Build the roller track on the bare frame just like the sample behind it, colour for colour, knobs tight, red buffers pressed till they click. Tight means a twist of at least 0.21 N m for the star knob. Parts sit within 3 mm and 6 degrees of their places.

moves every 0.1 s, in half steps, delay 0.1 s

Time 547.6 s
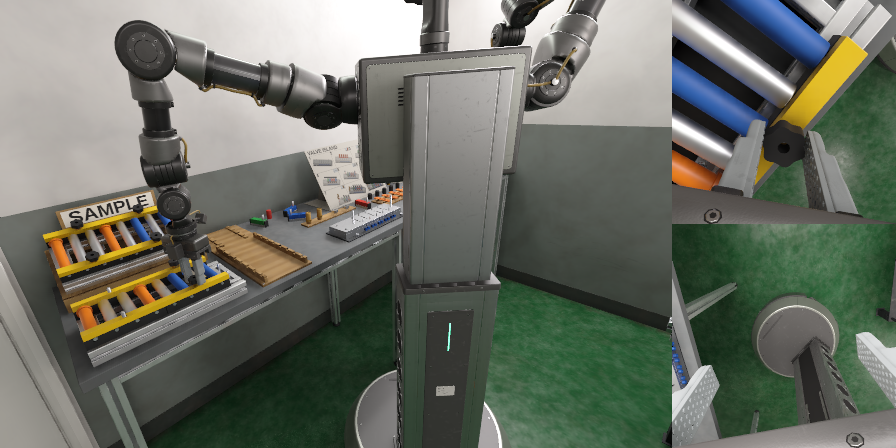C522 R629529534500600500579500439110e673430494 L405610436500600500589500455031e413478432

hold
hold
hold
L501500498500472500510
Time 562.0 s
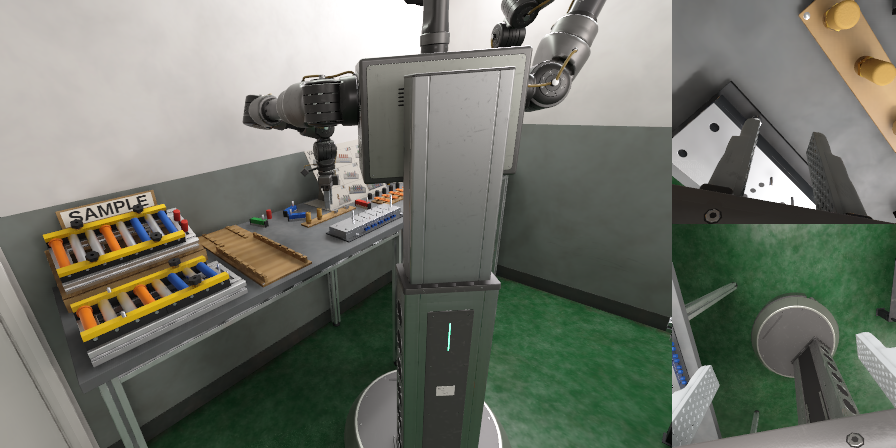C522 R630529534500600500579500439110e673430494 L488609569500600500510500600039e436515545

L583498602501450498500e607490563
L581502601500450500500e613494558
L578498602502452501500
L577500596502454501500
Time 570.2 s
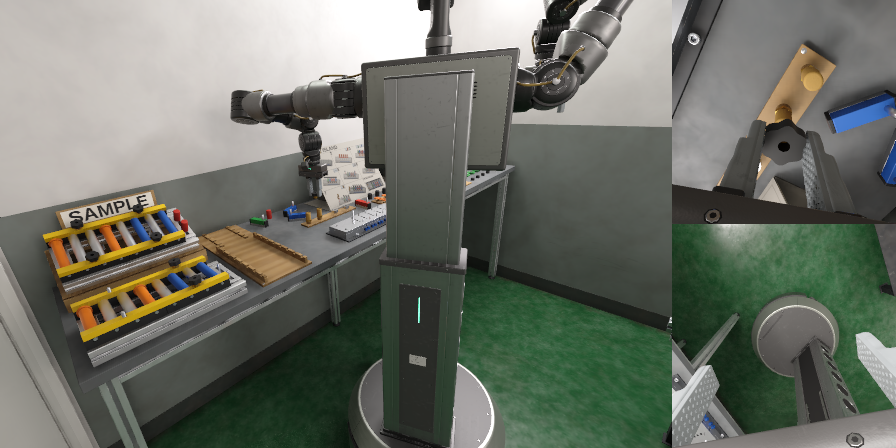C522 R657529527500600500552500415110e683430474 L472601582500600500411500546030e423511556

L494498498500498500500
hold
hold
hold
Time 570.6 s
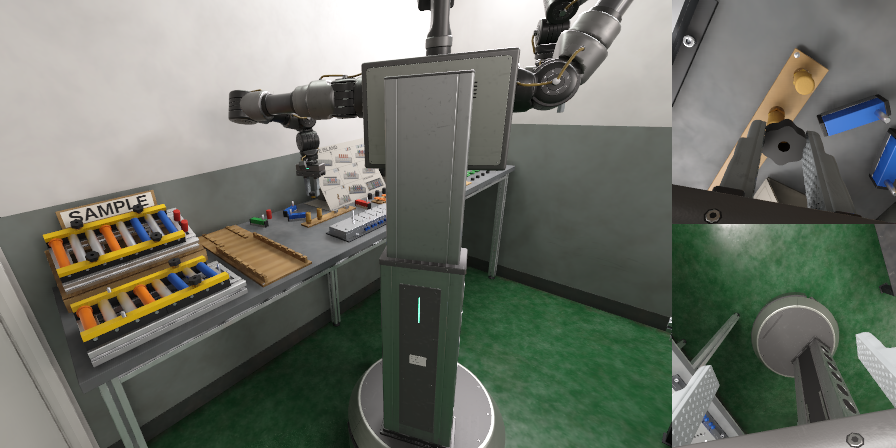C522 R657529527500600500552500415110e683429474 L470601581500600500411500545030e421511554

B495500508
B487500522
B477499538
R493496493 L493498493 B468499548
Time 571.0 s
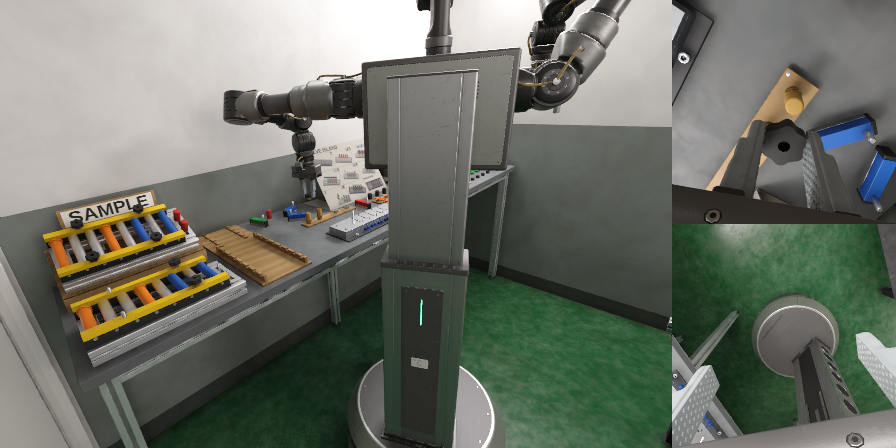C522 R654529530499600500557500418110e683430477 L464601574500600499409500540030e418511547

B462499555
R497498493 L497498493 B459499561
B459498565
B461499562
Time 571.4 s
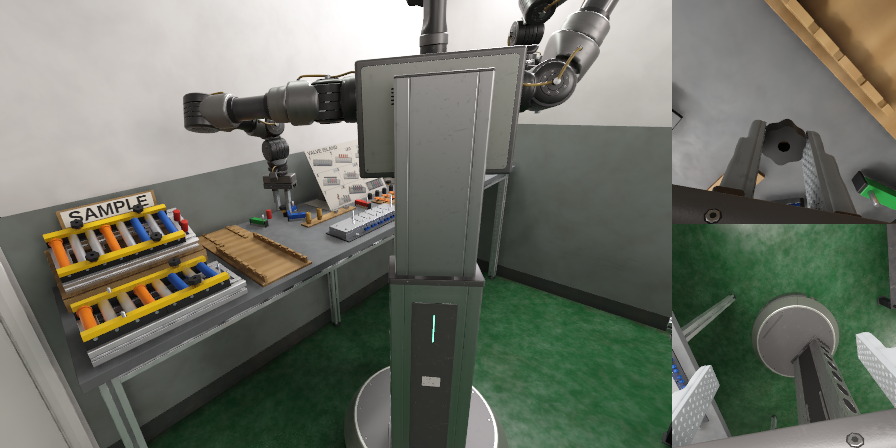C522 R638529529500600500570500429110e677429483 L444601538500600500403500523030e405511506

B467499552
B475500540
B485500525
L504500508
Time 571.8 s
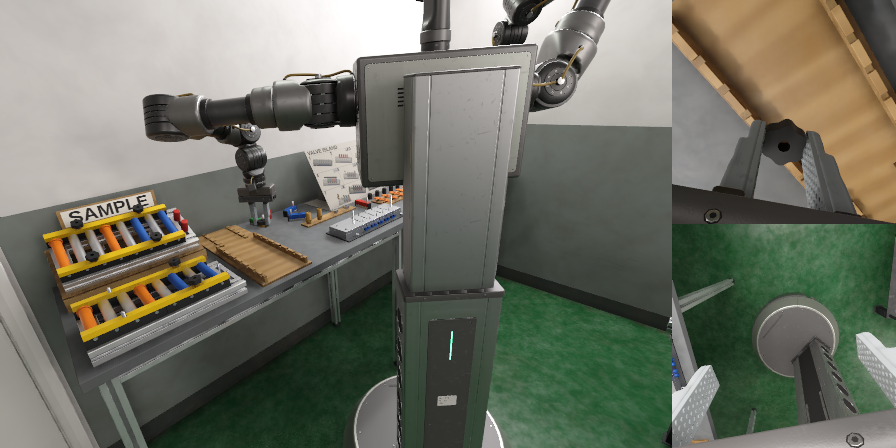C522 R627528526500600500580500440110e671429488 L433601507500600501400500509030e398511466

R504502508
R505502506
hold
hold
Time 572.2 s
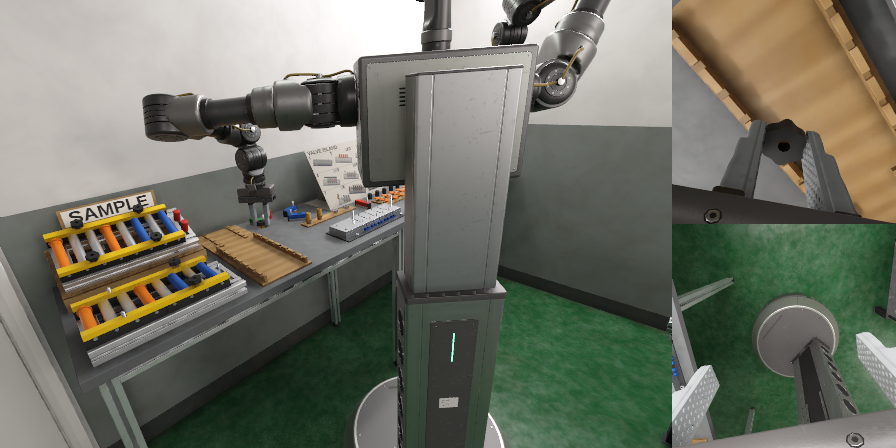C522 R627529527500600500580500440110e671429487 L433601508500600500400500509030e398511463

hold
hold
hold
R501502503
